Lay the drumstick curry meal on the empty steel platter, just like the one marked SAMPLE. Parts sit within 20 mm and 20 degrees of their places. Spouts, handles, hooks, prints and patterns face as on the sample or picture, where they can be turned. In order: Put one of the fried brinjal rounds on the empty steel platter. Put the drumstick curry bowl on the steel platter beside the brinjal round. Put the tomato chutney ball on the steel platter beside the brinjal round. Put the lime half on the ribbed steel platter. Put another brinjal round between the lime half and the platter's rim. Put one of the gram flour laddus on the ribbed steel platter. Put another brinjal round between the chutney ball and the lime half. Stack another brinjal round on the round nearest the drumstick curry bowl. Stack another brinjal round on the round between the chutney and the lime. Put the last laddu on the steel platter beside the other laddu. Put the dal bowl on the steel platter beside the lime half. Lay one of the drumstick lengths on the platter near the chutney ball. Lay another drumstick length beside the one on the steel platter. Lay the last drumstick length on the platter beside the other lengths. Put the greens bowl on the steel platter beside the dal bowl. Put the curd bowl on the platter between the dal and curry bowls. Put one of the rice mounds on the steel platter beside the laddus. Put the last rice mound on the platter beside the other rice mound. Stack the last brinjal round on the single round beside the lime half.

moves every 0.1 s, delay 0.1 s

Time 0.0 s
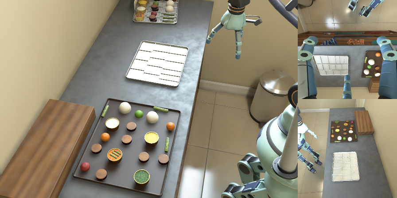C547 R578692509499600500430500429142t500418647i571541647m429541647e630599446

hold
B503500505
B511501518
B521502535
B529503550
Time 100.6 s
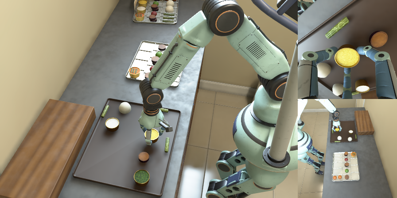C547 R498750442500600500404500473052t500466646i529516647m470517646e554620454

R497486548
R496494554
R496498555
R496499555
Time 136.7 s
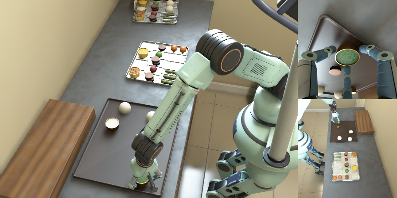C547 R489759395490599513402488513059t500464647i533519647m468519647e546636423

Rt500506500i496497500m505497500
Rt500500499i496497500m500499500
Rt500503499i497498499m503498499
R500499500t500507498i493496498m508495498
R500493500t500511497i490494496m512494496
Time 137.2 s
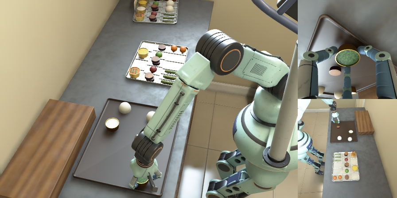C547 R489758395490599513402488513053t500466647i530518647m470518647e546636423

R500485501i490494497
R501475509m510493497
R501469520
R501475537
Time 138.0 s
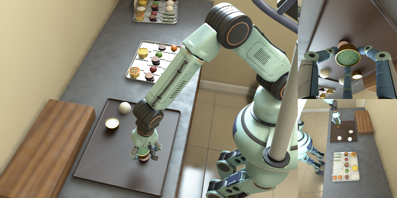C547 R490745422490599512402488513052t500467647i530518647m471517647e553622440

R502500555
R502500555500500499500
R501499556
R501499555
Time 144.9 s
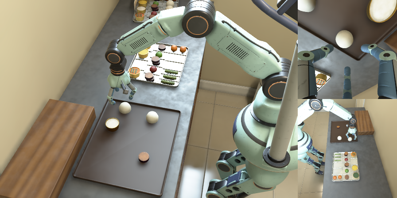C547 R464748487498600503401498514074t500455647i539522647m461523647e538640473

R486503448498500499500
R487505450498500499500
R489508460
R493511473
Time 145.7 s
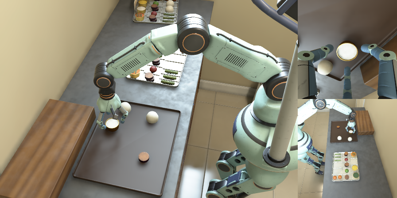C547 R457752459500600500401500514074t500455647i539522647m461523647e532646459

R499507500500500499500t500505500i495498500m504497500
R500514500
R500515500t500505500i496498500m504497500
R500512500t500505500i496497500m505498500
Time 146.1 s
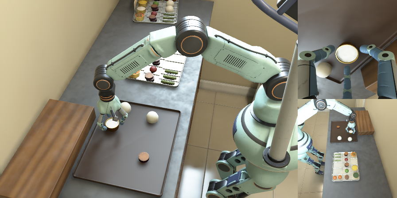C547 R457757459501600500401501514065t500460647i535521647m464520647e531649459

R500507500t500505500i496497500m505498500
R500503500t500506500i496497500m505497500
Rt500506500i495497500m505497500
Rt500501500i495498500m505497500
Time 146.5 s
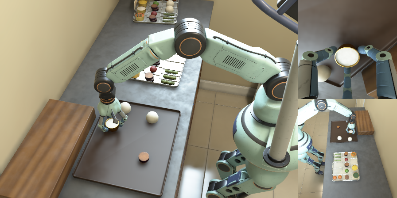C547 R457758459501600500401501514054t500466647i531518647m470518647e530650459

Rt500502499i498499499m502499499
R500501500500499500500t500505498i494497498m506496498
Rt500510497i490494496m510494496
Rm511494497
R500499500i490494497
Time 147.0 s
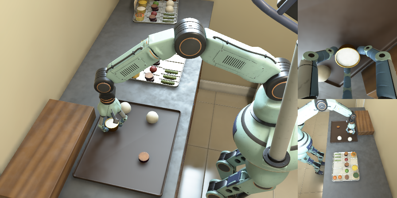C547 R457759459501600500401501513052t500467646i530517646m471517646e530650459

R500493500
R500485501m510494497
R502475508
R505468519
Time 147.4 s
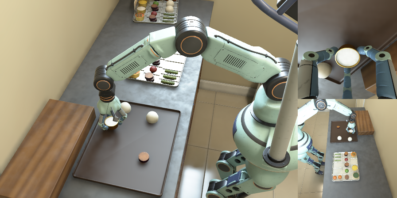C547 R457753461500600500401500513052t500467646i530517646m471517647e532647460

R509474535
R513486547
R514494553
R514497554
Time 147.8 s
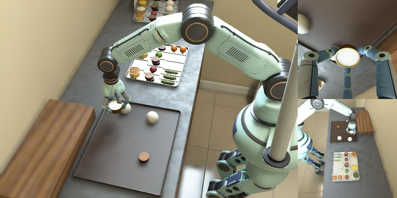C547 R462745479500600500401500513052t500467646i530517646m471517647e537640469

R514499553500500500500
R514499553
R514499553
R514500554
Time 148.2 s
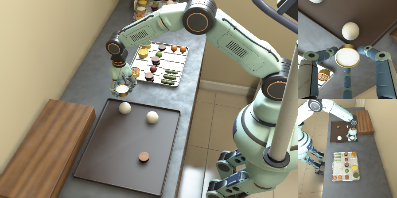C547 R467745500500600499401500513052t500467646i530517646m471517647e540640477

R514500554500501500500
R514500554
R514500554
R513500554
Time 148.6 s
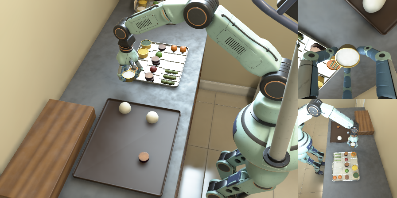C547 R474745527500600499401500514052t500467646i530517646m471517647e543643492

R513500553
R514502553
R514504553
R513507550
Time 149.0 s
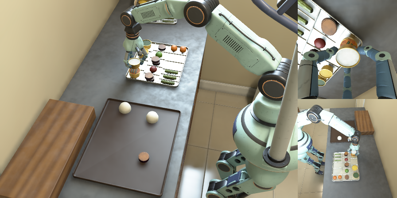C547 R480745547500600499401500514052t500467646i530517646m471517647e545648500

R510511538
R506514525
R503509511
R501503503
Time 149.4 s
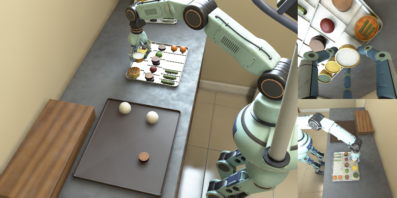C547 R484751562500600499401500514052t500467646i530517646m471517647e546658510

hold
hold
hold
R500500500
R500505500
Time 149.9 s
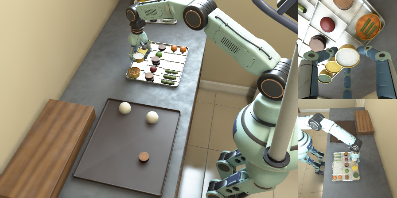C547 R483751562500600500401500514052t500467646i530517646m471517647e546658510

R500514500
R499518500
R499517500
R500511500
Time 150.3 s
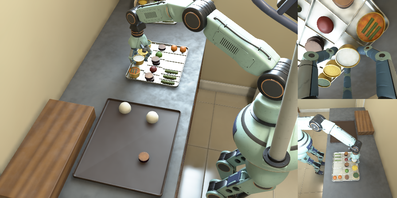C547 R483756562500600500401500514052t500467646i530517646m471517647e545661511

R500506500t500508498m511495496
R500502500
hold
hold
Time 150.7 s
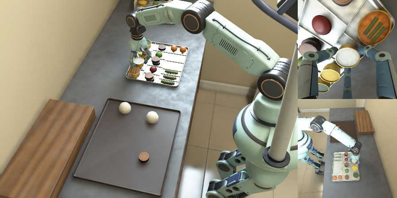C547 R483759562500600500401500514051t500467646i530517646m471517646e545663511

Rt500506499i492496498m508496498
R500498500t500502500i497499500m503498500
R500493500t500499500i501501500m499501500
R500487498t500497500i503501500m497502500
R499480489500499500500t500495500i504502500m496502500
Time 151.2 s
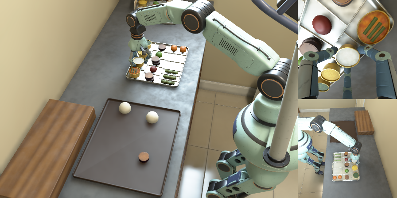C547 R483758562500600500401500514054t500466647i531518647m470518647e545662511

R496476477t500491500i507504500m493504500
R493481464500499500500t500494500i504503500m494503500
R491490453500498500500m496502500
R491495449500497500500
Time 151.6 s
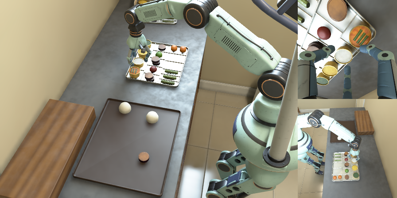C547 R481749550500600500401500512069t500458647i537521647m464521647e545649502

R491497449500497500500
R491499449500497500500
R491500449
R490500449499498500500
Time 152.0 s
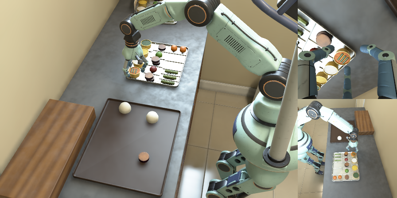C547 R477748528499600501400499508069t500458647i537521647m463522647e544641490

R490500449499497500500
R490501449500497500500
R491501449500497500500
R491503449500497500500
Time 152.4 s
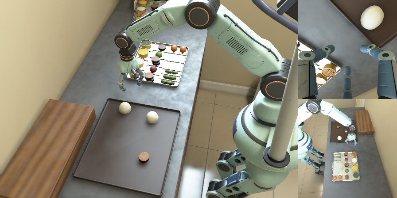C547 R473748505499600501400499504069t500458647i537521647m463522647e542638480

R491504452499497500500
R492508462
R495510475
R498507488
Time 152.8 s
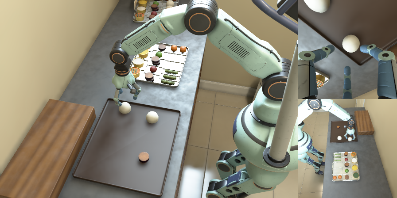C547 R469750488499600500400499501069t500458647i537521647m463522647e540638473

R500502497500500500500
hold
hold
R500511501t500505500i495498500m504497500
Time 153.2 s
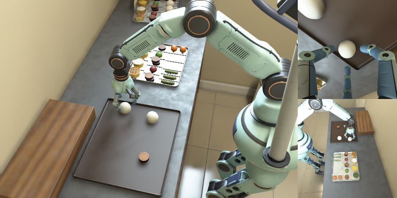C547 R469752485499600500400499501069t500458647i537521647m463522647e539638472

R499521502500500499500
R499521502t500505500i495497500m504497500
R499515501t500506500i495497500m505497500
R500509500t500506500i495497500m505498500
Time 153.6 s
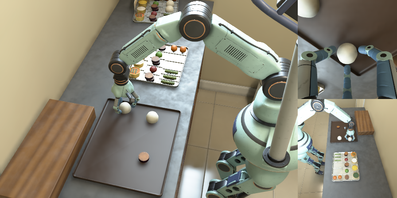C547 R468759485500600500400500501059t500463647i532519647m467519647e536643473

R501505500t500506500i495497500m505498500
R500502500t500506500i495497500m505497500
Rt500502499i498499499m502499499
Rt500504498i494496498m506496498
Rt500506498i492495497m508495497
R500499500m507496498
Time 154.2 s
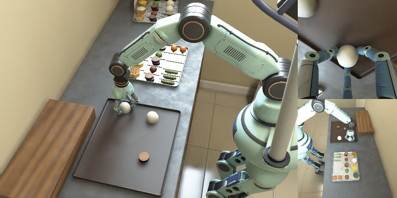C547 R469761485500600500400500501049t500468646i528516647m471517646e535644473

R500494500i493496498
R501487501
R504477505
R509470512
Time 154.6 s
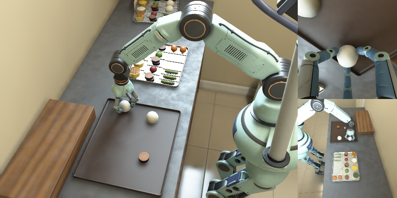C547 R469756486500600500400500501049t500469647i528516646m471517646e538641473

R517475525499501500500
R526484536499503500500
R530492542500504499500
R530496543500504499500
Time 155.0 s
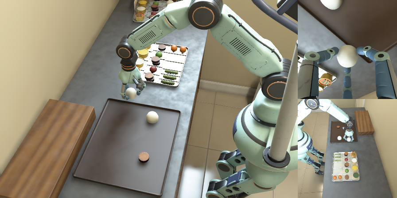C547 R479748500500600500400500504048t500469647i528516646m472517646e545633479

R530499542500504500500
R530500542500504500500
R530500542500504500500
R530500542501503500500
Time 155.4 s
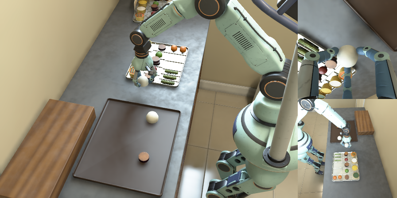C547 R493747519500600499401500510048t500469647i528516646m472517646e552630488

R530500541501503499500
R530500542500504499500
R529499542500504500500
R530500542500504500500
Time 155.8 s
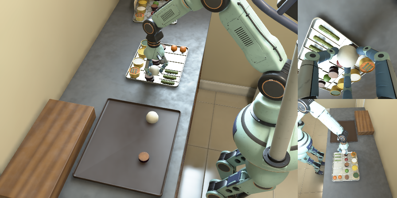C547 R506747538500600499401500516048t500469647i528516646m472517646e558629496

R530500542500504500500
R530500542501504499500
R530501543501504499500
R530501542500504500500
